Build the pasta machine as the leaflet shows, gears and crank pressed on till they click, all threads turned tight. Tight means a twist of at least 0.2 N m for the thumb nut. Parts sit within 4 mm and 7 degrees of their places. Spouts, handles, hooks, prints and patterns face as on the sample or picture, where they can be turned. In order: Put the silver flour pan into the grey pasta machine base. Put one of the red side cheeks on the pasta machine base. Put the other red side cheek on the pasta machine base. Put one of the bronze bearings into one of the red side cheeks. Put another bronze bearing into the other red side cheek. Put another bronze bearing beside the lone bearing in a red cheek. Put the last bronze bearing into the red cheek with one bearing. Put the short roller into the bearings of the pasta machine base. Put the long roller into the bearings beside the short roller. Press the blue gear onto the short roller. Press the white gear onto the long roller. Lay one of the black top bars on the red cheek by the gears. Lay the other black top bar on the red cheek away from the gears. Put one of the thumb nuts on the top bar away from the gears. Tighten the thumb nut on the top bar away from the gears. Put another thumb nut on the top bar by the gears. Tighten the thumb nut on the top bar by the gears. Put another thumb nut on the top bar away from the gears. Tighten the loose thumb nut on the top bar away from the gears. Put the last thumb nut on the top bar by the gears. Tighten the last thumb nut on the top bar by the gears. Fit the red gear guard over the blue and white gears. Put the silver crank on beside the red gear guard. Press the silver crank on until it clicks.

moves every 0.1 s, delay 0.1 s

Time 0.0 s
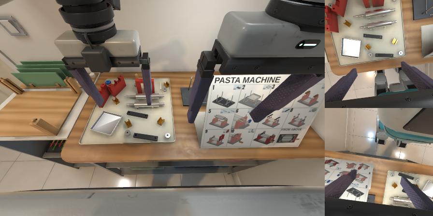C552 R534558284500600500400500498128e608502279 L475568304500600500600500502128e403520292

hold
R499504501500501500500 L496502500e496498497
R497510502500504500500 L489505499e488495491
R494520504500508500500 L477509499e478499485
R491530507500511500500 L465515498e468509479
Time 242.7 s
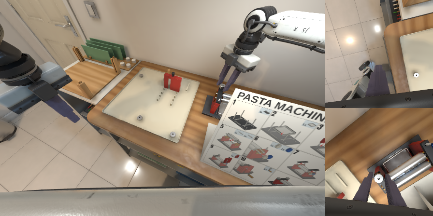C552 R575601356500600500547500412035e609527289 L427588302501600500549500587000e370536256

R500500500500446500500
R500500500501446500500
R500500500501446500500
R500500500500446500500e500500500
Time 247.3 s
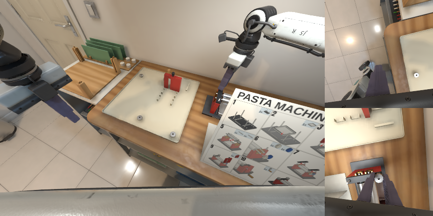C552 R575601356500600500575500566025e610530289 L427588302501600500549500587000e370536256

R500500500500554501500
R500500500500554501500
R500500500500555500500
R500500500500555500500
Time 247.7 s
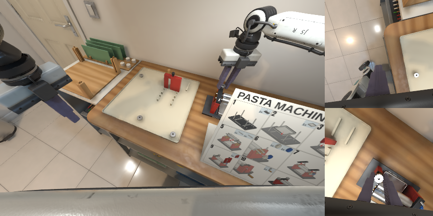C552 R575601356500600500600500500025e610529289 L427588302501600500549500587000e370536256

R500500500500554501500e499496501
R500499500500554501500
R500499500500555500500
R500499500500555500500
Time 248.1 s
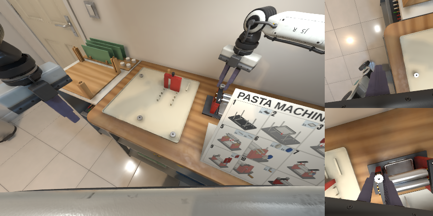C552 R575601356500600500568500426025e609528289 L427588302501600500549500587000e370536256

R500499500500554500500
R500499500500554500500e498495501
R500499500500554500500
R500499500500555500500
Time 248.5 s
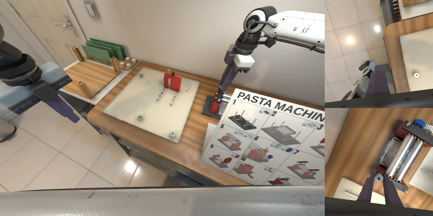C552 R575601356500600500492500400025e609527289 L427588302501600500549500587000e370536256

R500499500500542500500
R500499500500520500500
hold
hold
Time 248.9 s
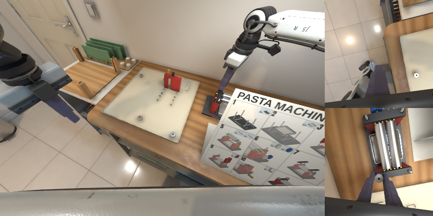C552 R575601356500600500430500429025e609526289 L427588302501600500549500587000e370536256

hold
hold
hold
R500498500
hold
hold
R500498500500500500510
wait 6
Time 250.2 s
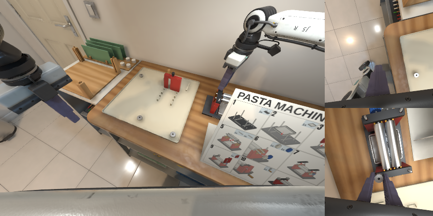C552 R575601356500600500430500429031e609526289 L427588302501600500549500587000e370536256

hold
R500501500500488500500
R500501500500466500500
R500501499500451500500
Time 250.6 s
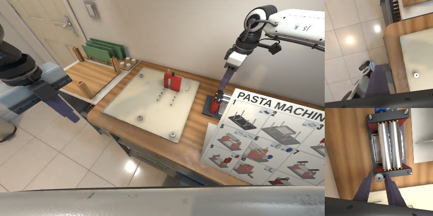C552 R575600356500600500441500420035e609526289 L427588302501600500549500587000e370536256

R500501499500446500500
R500500500500445500500e500500500
R500500500500446500500
R500500500500446500500
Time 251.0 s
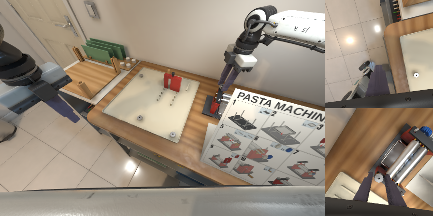C552 R575600356500600500518500402035e609527289 L427588302501600500549500587000e370536256

R501500500500446500500
R500500500501446500500
R500500500501445500500
R500500500500445500500
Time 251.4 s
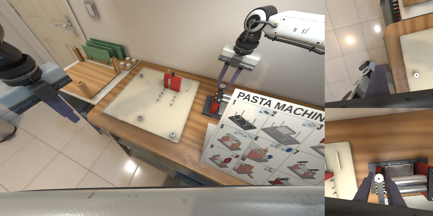C552 R574600356500600500584500446035e609529289 L427588302501600500549500587000e370536256

R500500500500446500500e499499501
R500500500500446500500
R500500500501446500500
R500500500500446500500
